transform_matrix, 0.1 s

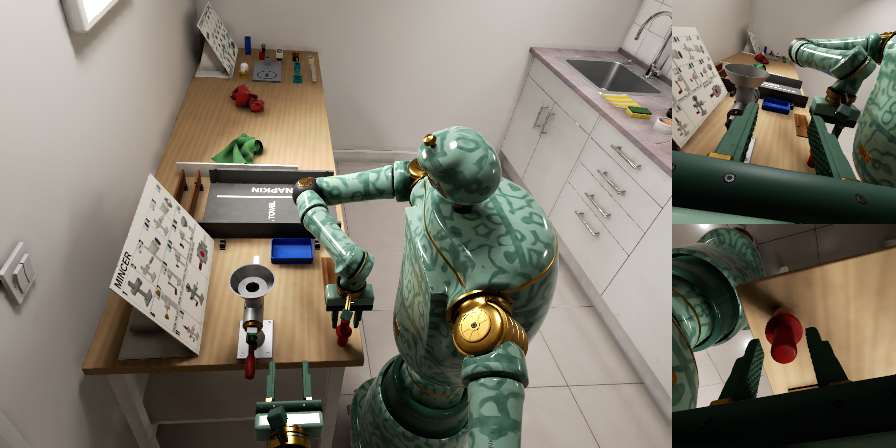R 289 -1 890, 0 0 -100, 100 2 0, 43. L 432 232 1060, 1 -100 0, -100 -1 0, 50. Base. Camera 439 691 1811, -11 -75 -65, -99 7 8
right matrix: -0.016 1.000 0.002 0.289 1.000 0.016 0.005 -0.001 0.005 0.002 -1.000 0.890; gripper: 0.043
left matrix: -0.001 -1.000 0.011 0.432 -0.002 -0.011 -1.000 0.232 1.000 -0.001 -0.002 1.060; gripper: 0.050
base: 0.000 0.000 0.000

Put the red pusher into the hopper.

right matrix: -0.012 1.000 0.001 0.288 1.000 0.012 0.004 -0.001 0.004 0.001 -1.000 0.889; gripper: 0.000
left matrix: 0.000 -1.000 0.011 0.432 -0.002 -0.011 -1.000 0.232 1.000 0.000 -0.002 1.060
